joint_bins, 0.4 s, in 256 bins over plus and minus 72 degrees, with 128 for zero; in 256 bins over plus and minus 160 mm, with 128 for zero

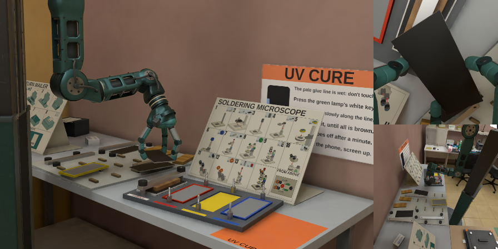R joints -30 -8 106 -38 -87 -107, 347 80 101, -1 1 -100, -71 70 1, 90, tips 0 -52 153, 48 28 153, -46 26 153. Torso joints 840. Base. Camera 237 -1385 467, 13 98 -18, 99 -13 2

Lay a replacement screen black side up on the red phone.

153 141 114 126 119 142 130 128 128 128 128 128 127 129 128 127 128 128 128 128
